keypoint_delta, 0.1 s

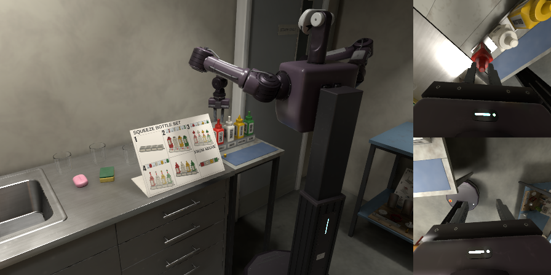R 550 543 1686, 0 100 0, 79 0 61, 64. L 75 564 1574, 0 100 -1, 98 0 -19, 26. Base. Camera 751, 1 39 92, 100 -1 0

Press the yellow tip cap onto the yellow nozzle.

R500500500 L501486499 B500500500
